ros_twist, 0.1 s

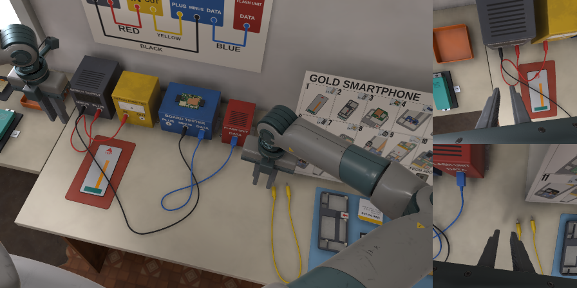R 546 -270 65, 0 0 -100, -9 -100 0, 25. L 570 302 135, 0 0 -100, 0 -100 0, 23. Base. Camera 62 -233 985, 52 10 -85, 23 -97 2

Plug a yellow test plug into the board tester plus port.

right_twist: {linear: {x: 0.003, y: -0.092, z: -0.090}, angular: {x: 0.01, y: 0.00, z: 0.80}}
right_gripper: {position: 0.025}
left_twist: {linear: {x: 0.000, y: 0.000, z: 0.000}, angular: {x: 0.00, y: 0.00, z: 0.00}}
left_gripper: {position: 0.023}
cmd_vel: {linear: {x: 0.000, y: 0.000}, angular: {z: 0.00}}
